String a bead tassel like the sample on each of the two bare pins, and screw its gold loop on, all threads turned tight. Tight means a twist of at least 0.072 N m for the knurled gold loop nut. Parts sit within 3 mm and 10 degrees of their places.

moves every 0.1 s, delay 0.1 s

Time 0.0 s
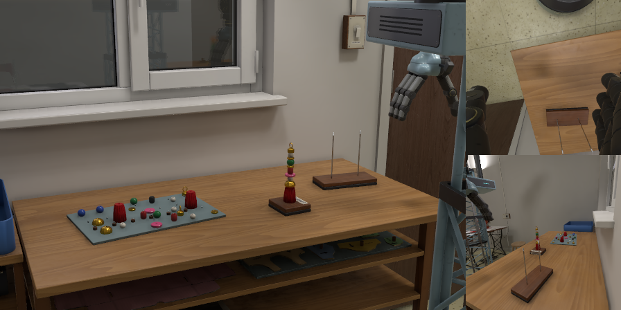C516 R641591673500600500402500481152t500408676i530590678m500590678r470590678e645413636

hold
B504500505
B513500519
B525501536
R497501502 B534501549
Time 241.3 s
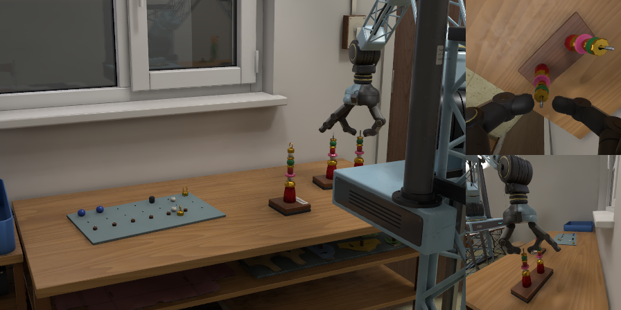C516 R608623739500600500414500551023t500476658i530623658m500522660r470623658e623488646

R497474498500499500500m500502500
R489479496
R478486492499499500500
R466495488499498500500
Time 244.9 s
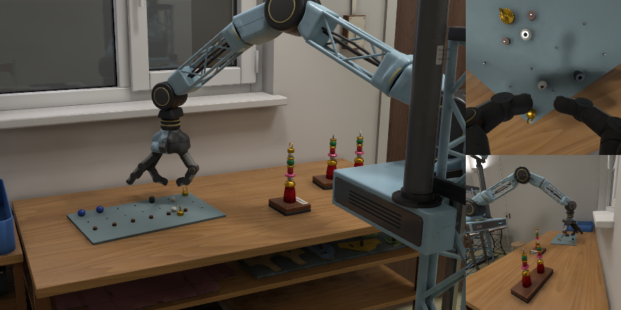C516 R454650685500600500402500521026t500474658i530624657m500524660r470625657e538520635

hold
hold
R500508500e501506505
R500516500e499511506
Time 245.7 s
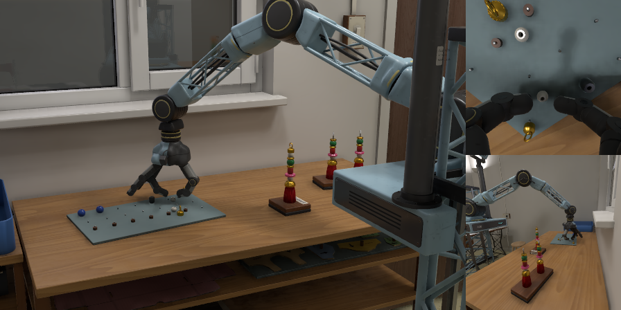C516 R454661685500600500402500521026t500474658i530624657m500524660r470625657e537526637

R501507500
hold
hold
R500499500
Rt500503500m500498500
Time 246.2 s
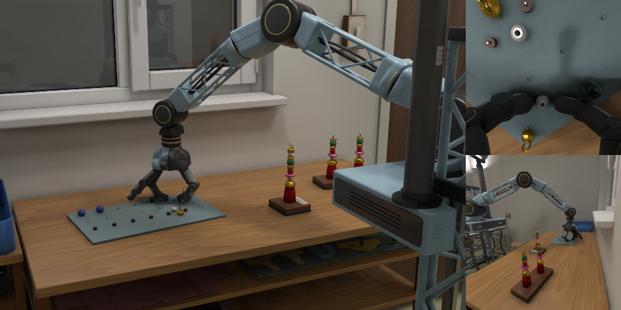C516 R454663685500600500402500521026t500474658i530624657m500524660r470625657e536528638

Rt500506500m500495500
Rm500495500
Rm500495500
Rt500503500m500495500
Rt500503500m500495500
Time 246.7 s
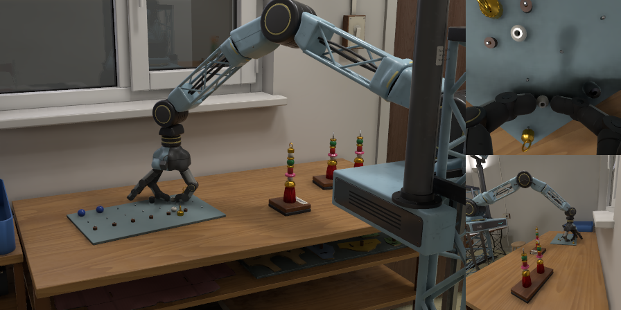C516 R454663685500600500402500521016t500479658i530624657m500519660r470625657e536528638

Rt500503500m500495500
Rt500500499m500498499
Rt500501498i500497503m500496497r500496503
Rt500503497i500493506m500493495r500493506
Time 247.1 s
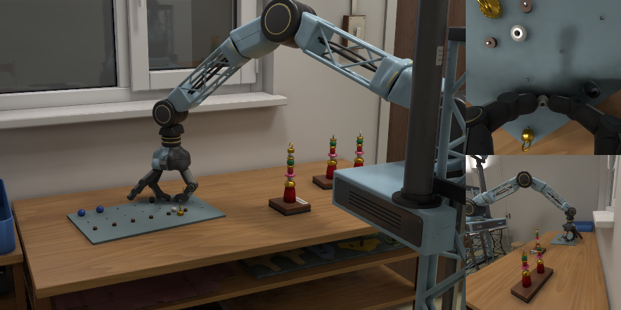C516 R454663685500600500402500521012t500481659i530624657m500516661r470625657e536528637

Ri500493506r500492506
Rt500505498i500492506m500493497r500492506
Ri500492506r500492506
Ri500492506r500492505
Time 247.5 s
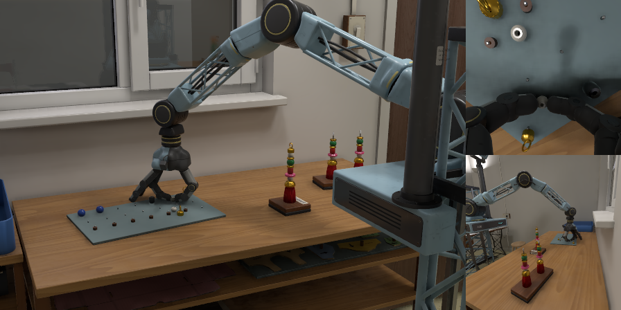C516 R454663685500600500402500521010t500481657i530617663m500514659r470616663e536528638

Ri500492505r500492505
Ri500492505m500493497r500492505
R501496500i500492505r500492504
R501489500i500492505r500492504
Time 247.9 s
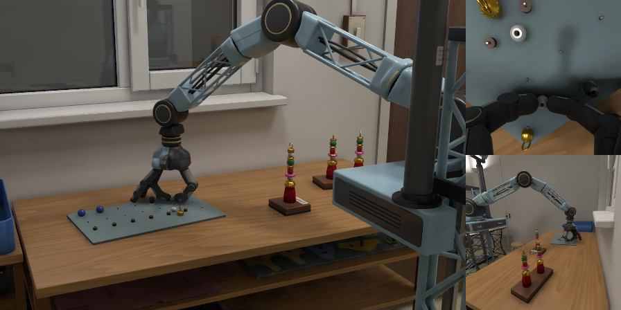C516 R454663685499600501402499521010t500481658i530613666m500514659r470607669e536528638

R501480500t500505498i500492505r500493504
R502474500i500492505
R511471504499501499500i500492504r500496503
R522472508i500493504r500496502
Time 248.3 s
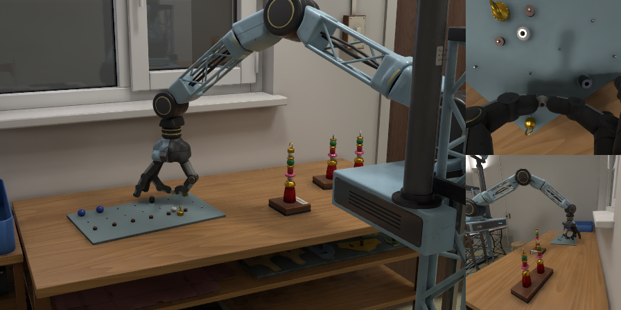C516 R455655685500600501402499521010t500481658i530603672m500514660r470599674e538523636

R533474513500502500500
R541477515500502500500i500496502m500492497
R545481517500502500500
R547483518500502500500
